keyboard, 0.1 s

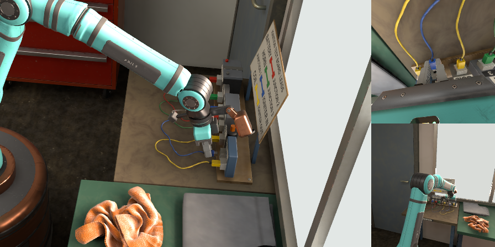R 192 1258 1377, 28 96 0, 2 0 100, 15. Camera 1312, 6 64 76, 100 -10 0

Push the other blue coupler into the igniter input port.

> d2 x15
